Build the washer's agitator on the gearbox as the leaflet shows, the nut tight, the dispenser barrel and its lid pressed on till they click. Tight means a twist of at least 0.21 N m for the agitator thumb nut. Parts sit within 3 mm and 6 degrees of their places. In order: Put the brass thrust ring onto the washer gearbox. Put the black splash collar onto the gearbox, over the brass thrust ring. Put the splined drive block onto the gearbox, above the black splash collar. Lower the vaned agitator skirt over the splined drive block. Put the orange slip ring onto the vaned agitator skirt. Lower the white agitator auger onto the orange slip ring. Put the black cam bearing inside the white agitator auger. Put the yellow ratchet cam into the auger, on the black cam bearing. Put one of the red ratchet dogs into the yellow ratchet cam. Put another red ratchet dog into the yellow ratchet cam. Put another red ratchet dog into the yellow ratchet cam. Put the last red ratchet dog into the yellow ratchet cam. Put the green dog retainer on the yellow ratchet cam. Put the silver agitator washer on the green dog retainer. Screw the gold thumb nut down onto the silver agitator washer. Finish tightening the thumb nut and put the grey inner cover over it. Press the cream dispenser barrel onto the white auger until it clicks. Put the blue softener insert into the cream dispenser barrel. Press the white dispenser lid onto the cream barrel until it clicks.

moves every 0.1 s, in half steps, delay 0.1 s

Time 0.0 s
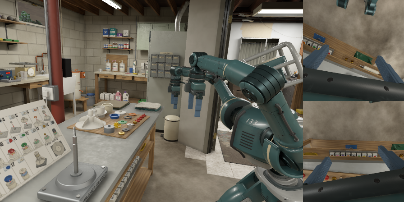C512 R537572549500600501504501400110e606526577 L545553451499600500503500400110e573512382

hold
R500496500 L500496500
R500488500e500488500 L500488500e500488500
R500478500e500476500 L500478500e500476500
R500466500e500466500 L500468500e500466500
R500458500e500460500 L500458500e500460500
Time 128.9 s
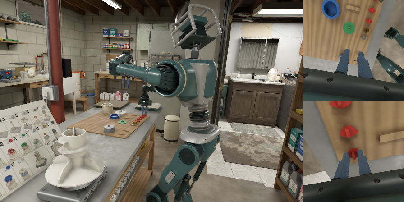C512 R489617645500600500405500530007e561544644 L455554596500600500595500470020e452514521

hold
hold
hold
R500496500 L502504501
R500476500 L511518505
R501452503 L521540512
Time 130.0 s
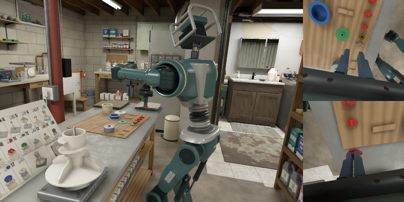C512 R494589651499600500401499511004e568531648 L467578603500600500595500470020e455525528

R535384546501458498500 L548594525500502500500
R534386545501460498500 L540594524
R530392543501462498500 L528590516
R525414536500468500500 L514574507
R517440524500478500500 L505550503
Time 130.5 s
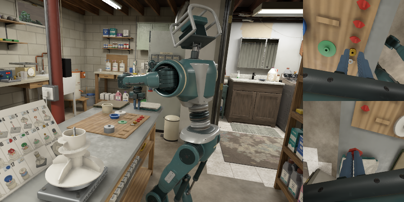C512 R502561662499600501403499478004e575520650 L476600608500600500595500469020e463538534

R510470511 L499526502
R503492504501498498500
L500500500
hold
R500500500
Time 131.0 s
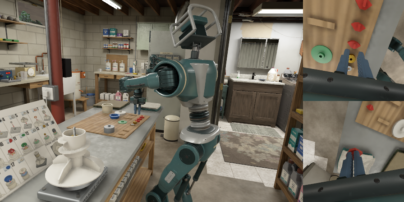C512 R503556664500600501404500471004e575518650 L476605608500600500595500469020e463539534

hold
L500510500500498500500
L502526501
L502538501500498500500
L503544499
L501540498
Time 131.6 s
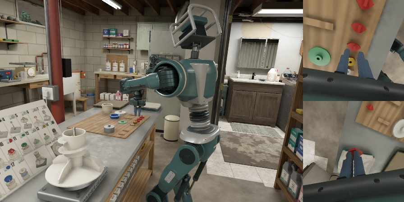C512 R503556664500600501404500471004e575518650 L477611608500600500596500470020e465543535

L500530500
L500520500
hold
hold
hold
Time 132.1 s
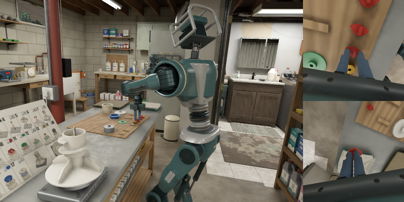C512 R503556664500600501404500471004e575518650 L477617608500600500595500470020e466545535

L500500500500498500480
hold
hold
hold
hold
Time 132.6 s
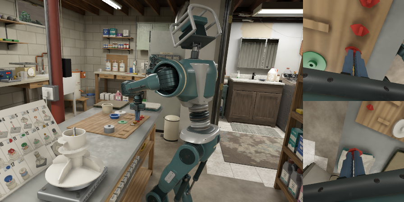C512 R503556664500600501404500471004e575518650 L477617608500600500596500471005e466545535

hold
R491500491 L500488500
R475500474 L500470500
R454500453e461492492 L493446497502504501500
R436500436e446490487 L480426490500508500500
R424498423 L459418480500516500500
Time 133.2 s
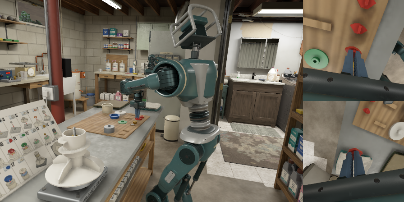C512 R496556657500600501404500471004e567517648 L476609607500600501595501469005e462540533

R418500416 L431424464498528499500
R417500415 L414432454498536499500
R418500418 L409434454500538500500
R418500418499498502500 L409434454500538500500
R418500416 L407434453498538499500
